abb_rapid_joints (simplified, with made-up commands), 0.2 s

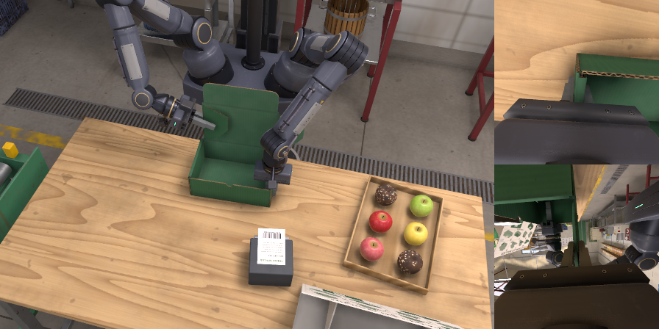R joints 22 35 10 122 56 55 29, 370 -62 168, 0 94 -34, -100 0 -2, 8. L joints 7 51 16 99 -51 44 45, 481 153 19, 1 1 -100, 0 -100 -1, 9. Torso joints 506. Base. Camera 1391 217 1246, -63 -10 -77, -18 98 2
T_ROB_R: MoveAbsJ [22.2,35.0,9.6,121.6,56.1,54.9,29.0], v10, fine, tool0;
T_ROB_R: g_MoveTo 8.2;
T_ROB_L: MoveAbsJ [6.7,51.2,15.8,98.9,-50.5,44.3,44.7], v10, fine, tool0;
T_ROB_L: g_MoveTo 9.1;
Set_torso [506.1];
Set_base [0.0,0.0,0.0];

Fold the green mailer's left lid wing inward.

T_ROB_R: MoveAbsJ [22.1,34.9,9.6,121.4,55.9,55.0,29.2], v10, fine, tool0;
T_ROB_R: g_MoveTo 7.0;
T_ROB_L: MoveAbsJ [6.8,52.9,15.3,98.6,-51.0,43.3,45.0], v40, fine, tool0;
T_ROB_L: g_MoveTo 0.0;
Set_torso [505.0];
Set_base [0.0,0.1,0.0];
